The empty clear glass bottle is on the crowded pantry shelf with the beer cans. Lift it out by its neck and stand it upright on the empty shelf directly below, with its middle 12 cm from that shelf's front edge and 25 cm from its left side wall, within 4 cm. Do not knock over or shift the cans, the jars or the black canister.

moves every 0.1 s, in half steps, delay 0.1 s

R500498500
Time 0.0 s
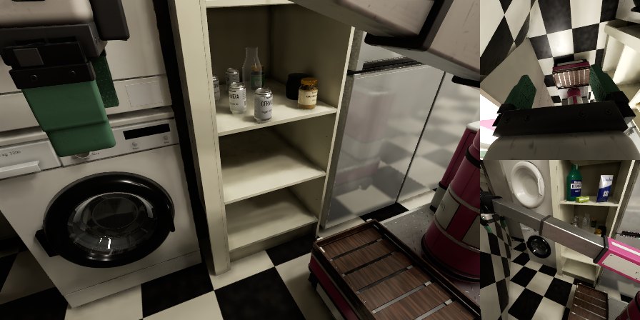C532 R465523304500600500464500593094e487481313

R500498503500502503500
R502498507501504506500
R508500516502508511500
R512500524503512517500
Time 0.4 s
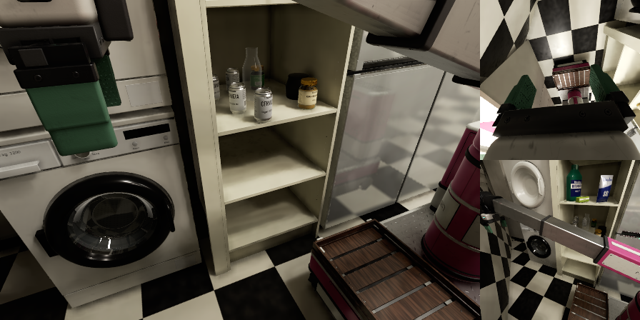C532 R466523304498600501466498594094e488481313

R518502533502516524500
R520502540503520530500
R523502547504522532500
R523502549504522532500
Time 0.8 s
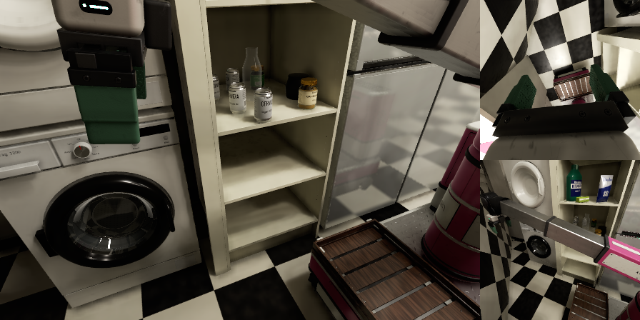C532 R469524312480598505479491597094e499482318

R525502553502522534500
R527500555502522534500
R529500558502522534500
R531500562502520534500
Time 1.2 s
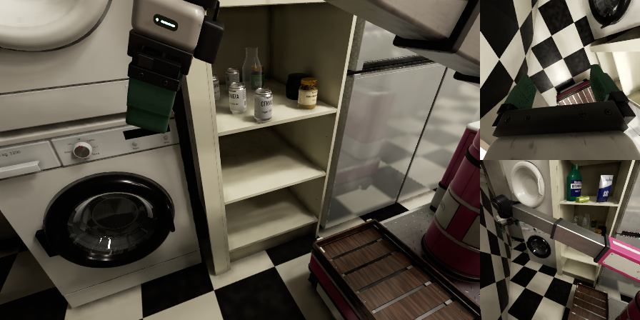C532 R476524324456589513500486599094e519488327

R534502569502520534500
R536502573501520536500
R538502580501520536500
R542502585501520533500
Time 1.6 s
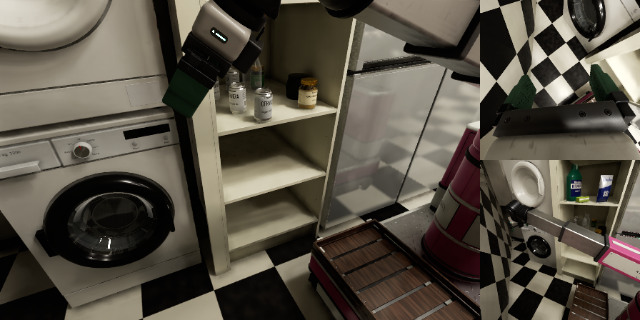C532 R482525337439577520515487598094e532493335

R543502594501520533500
R545502600502518534500
R546502606504518532500
R546502606503518530500
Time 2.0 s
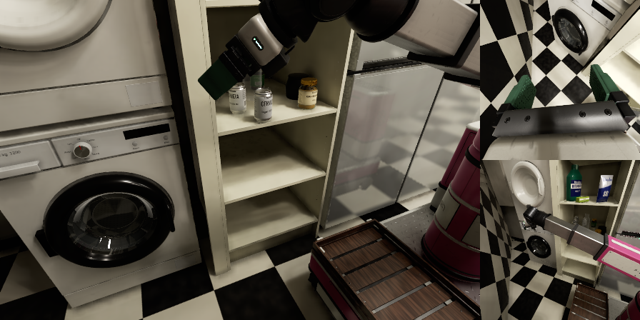C532 R492525357426560530531491595094e548501349

R544502609503518527500
R546502610502518524500
R543504611503518520500
R541504610504518518500
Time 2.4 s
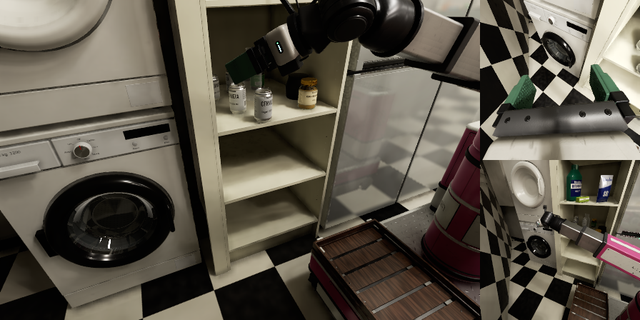C532 R501526380421545541544496590094e562510364

R540504611504518518500
R539504613504516515500
R536504613503516512500
R533504614503518510500
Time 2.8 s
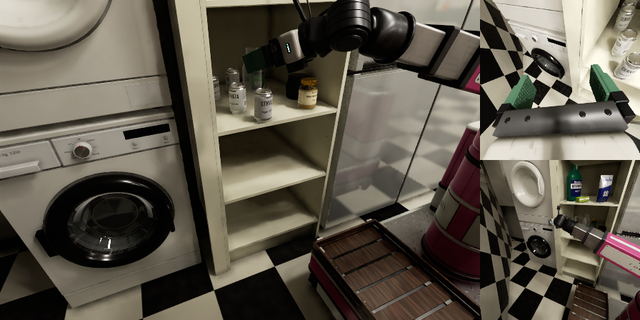C532 R511527406422534552556500583094e573517384

R532504615503520510500
R529504616504520508500
R528502615502518507500
R525502615504518505500
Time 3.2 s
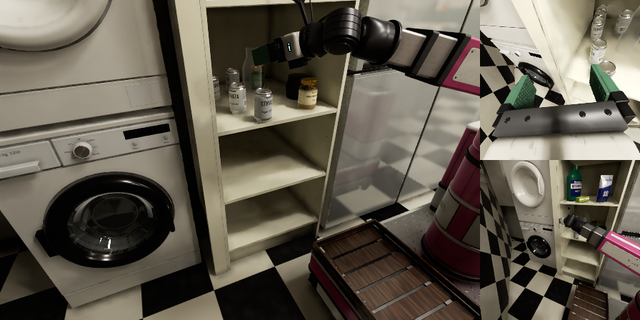C532 R517528427427529562565502576094e576520396

R521504617502520504500
R518504617503520502500
R514502617503520502500
R511502617502520501500
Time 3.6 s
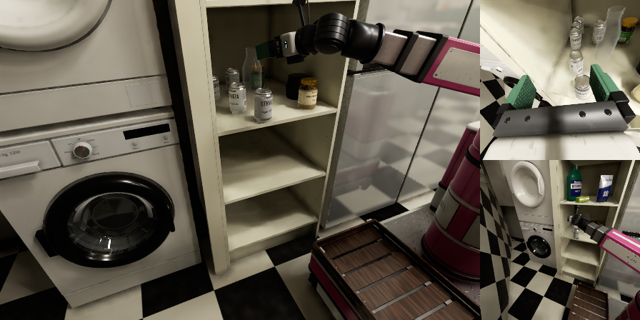C532 R522529451435525572574503567094e578522413

R507502619502520501500
R502504618501520498500
R498502618501518498500
R494500617501518498500
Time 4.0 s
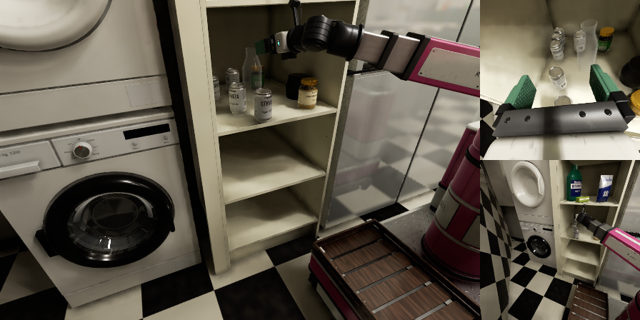C532 R523530476445524580583502556094e575523430

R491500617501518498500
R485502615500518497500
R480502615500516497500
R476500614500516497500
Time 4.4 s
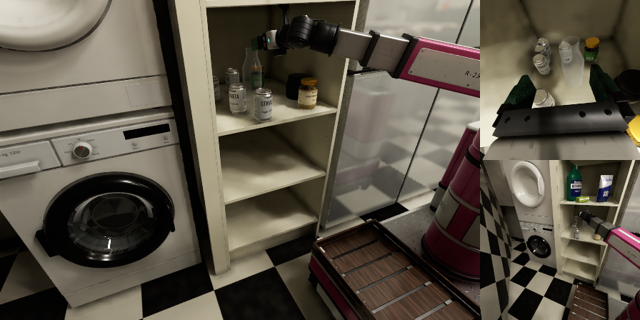C532 R522531501455525586589501546094e568523449

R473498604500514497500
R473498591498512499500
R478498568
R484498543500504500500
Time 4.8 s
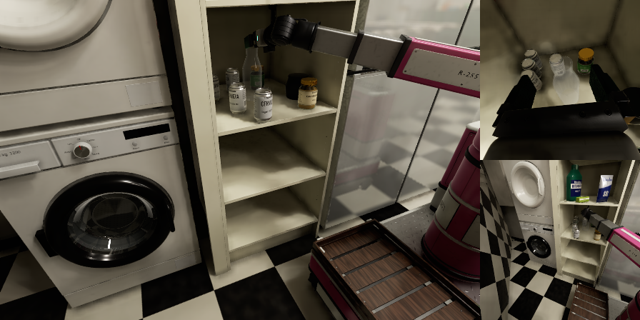C532 R517531522464526590593501537094e558523467

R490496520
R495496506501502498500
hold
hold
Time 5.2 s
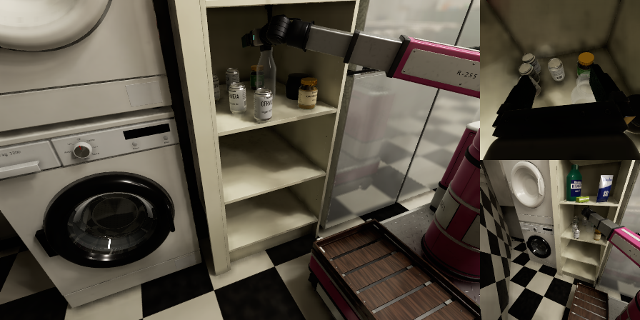C532 R515531526465526590593500536094e555522472

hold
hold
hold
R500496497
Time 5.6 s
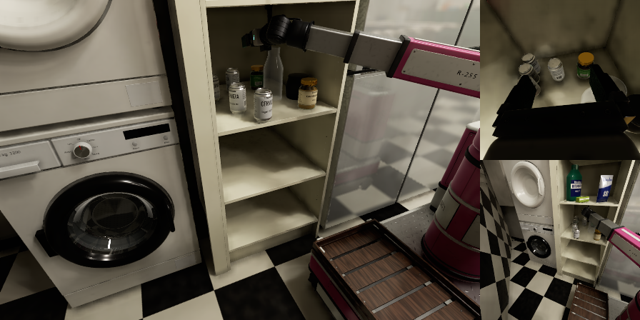C532 R515531526465526590593500536094e555522472

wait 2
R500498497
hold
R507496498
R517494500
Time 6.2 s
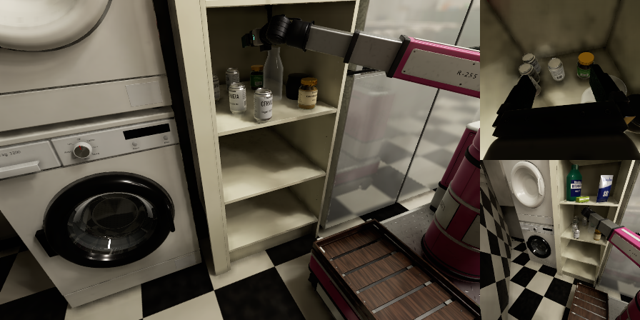C532 R515531526465526590593500536094e555522472

R536492502502500501500
R556488504503500502500
R573492509509500504500
R575506516515500506500
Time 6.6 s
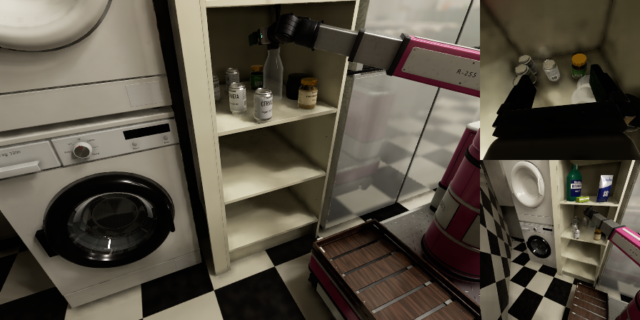C532 R524530527465524591593500536094e561522472

R556528521520500507500
R525546523521500508500
R502550521520500507500
R495542516517500507500
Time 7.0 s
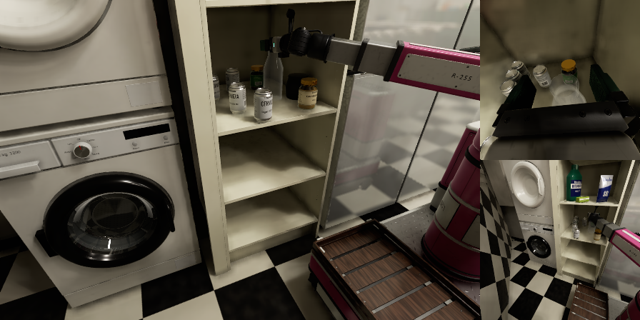C532 R533538532464508593593500536094e573536475

R495526511514500505500
R496514505508500503500
R497506500
R498502499502502501500
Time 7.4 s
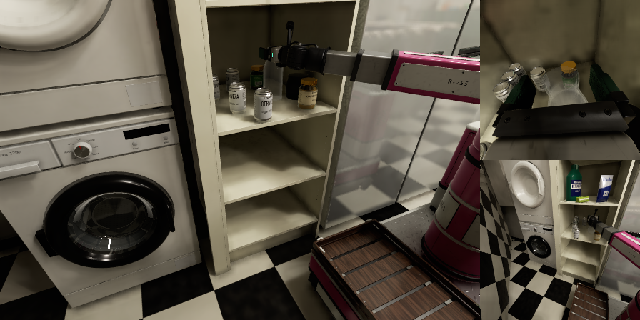C532 R533542534463501593593500537094e572542476

hold
R501498498500500500500
R501496498
R500496497500500500460
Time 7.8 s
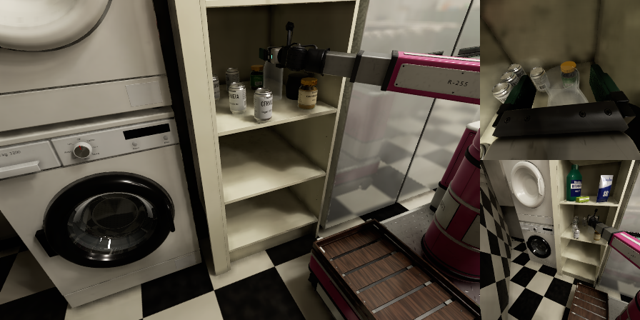C532 R533542534464500593593500536094e572543476

R498496499500500500460
R498498499500500500460
R500498500500500500460
R500498497500500500460
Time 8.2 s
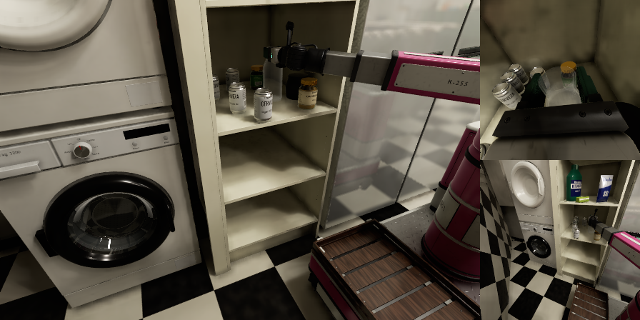C532 R532542534464500593593500536054e572543476

R500498497500500500460
R500498497500500500490
R500494500500500500490
R500490500500500500490
R500480497
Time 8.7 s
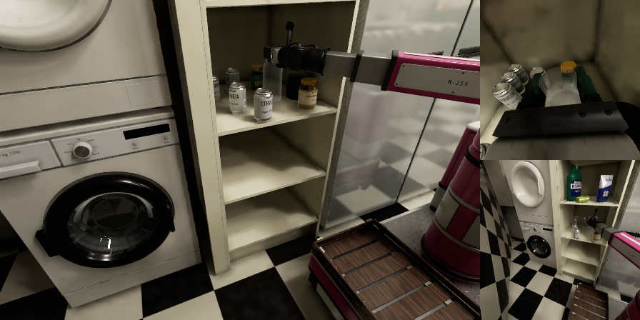C532 R533542534464500593593500536053e572543476

R500468497
R500458497
R501454498
R501458498
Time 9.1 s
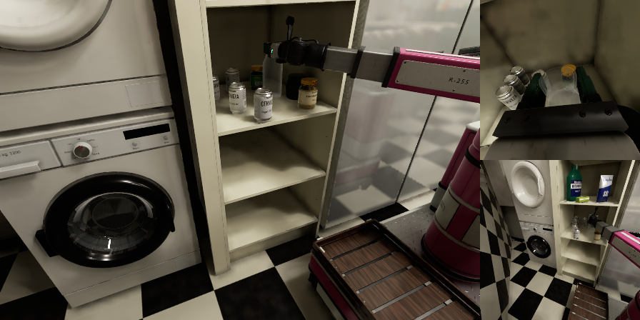C532 R532536534464501593593500536053e572536476

R498470499
R498482499
hold
hold
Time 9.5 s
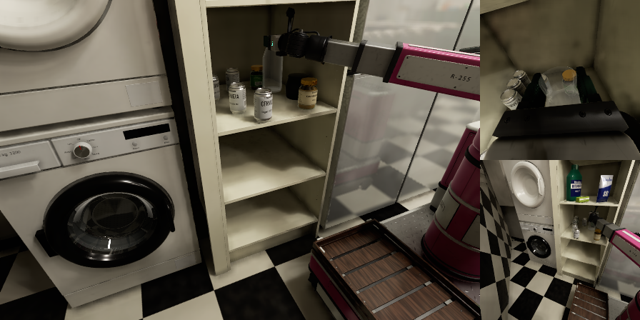C532 R532531534464500593593500536053e572533476

R501496496
R502496487
R505496474
R509498450
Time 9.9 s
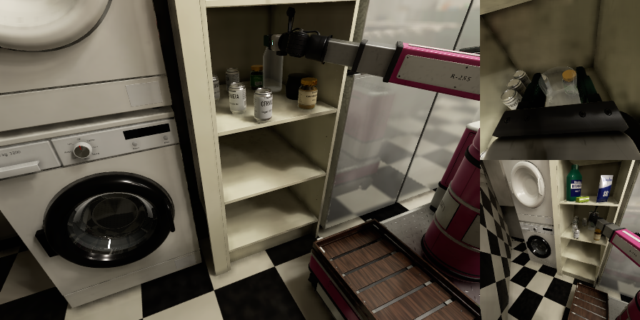C532 R533531533464500593593500536053e572533475

R516498427
R521496407
R524496393
R523496388
